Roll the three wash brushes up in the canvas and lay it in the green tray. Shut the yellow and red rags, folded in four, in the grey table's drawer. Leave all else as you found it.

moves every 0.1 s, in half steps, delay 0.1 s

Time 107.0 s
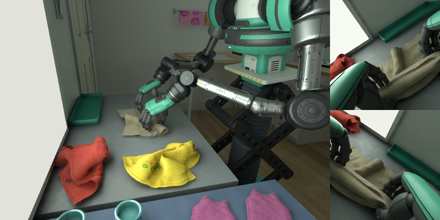C523 R483587452501598481405494468032t515523624i521570625m504570625r488564622l472566610e555548540 L492586417492598517599505515031t515477624i521431625m504431625r487436622l473436609e593550370

hold
hold
Lr501504499
hold
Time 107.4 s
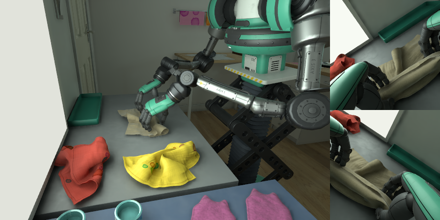C523 R483587452501598481405495468032t515523624i521570625m504570625r488564622l472566610e555548540 L491586417492598517599505515031t515477624i521432625m504431625r487436622l473436609e593550370

hold
Li500507499
Lr500503499
hold
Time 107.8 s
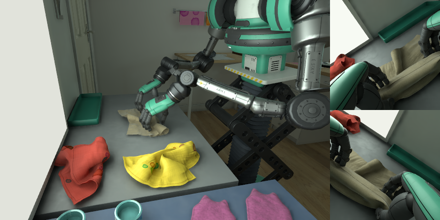C523 R483587452501598481405495468032t515523624i521570625m504570625r488564622l472566610e555548540 L491586417492598517599505515030t516477624i521432626m504432625r488437622l473436609e593550370

hold
hold
hold
hold
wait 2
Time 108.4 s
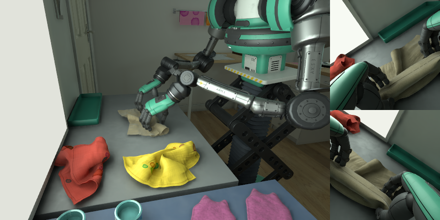C523 R483587452501598481405495468032t515523624i521570625m504570625r488564622l472566610e555548540 L491586417492598517599505515031t516477624i521432626m504431625r487438622l473436609e593550370

Rt501509498
Rt501510498i500493499m500497500
Rt501511498
Rt501512498i499492499
